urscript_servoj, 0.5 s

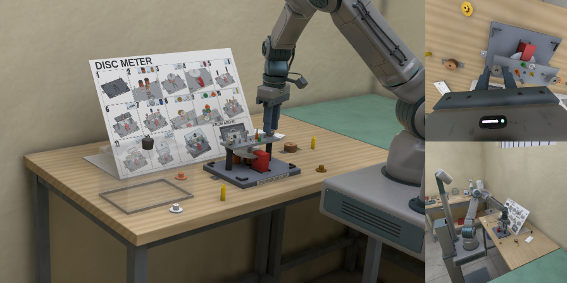R joints -59 40 -63 118 47 51 133, 488 80 118, 1 0 -100, -29 96 -1, 30. Torso joints 557. Base. Camera -737 1322 631, 73 -61 -31, -63 -78 5
servoj([-1.0300, 0.6993, -1.0953, 2.0567, 0.8167, 0.8961, 2.3196])
rq_move(186)
set_torso([0.557])
set_base([0.000, 0.000, 0.0000])

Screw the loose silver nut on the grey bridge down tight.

servoj([-0.8597, 0.5646, -0.8415, 2.0624, 0.6154, 0.7711, 1.4701])
set_base([0.000, 0.000, 0.0001])
